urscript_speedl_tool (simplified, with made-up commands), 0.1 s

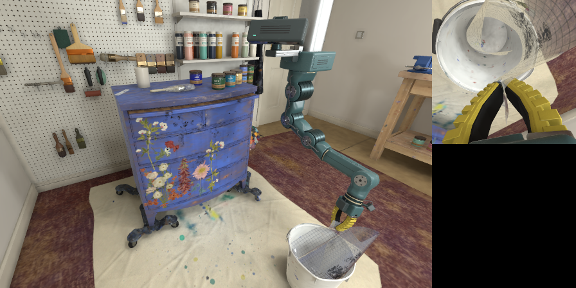R 517 703 568, -27 95 -18, 23 -12 -97, 0. Base. Camera 1119, 0 47 88, 100 -1 0

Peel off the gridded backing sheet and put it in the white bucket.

speedl(in_tool([0.007, 0.089, -0.022, -0.07, 0.02, -0.01]), a=5)
rq_move(251)
set_base([0.000, 0.000, 0.00])
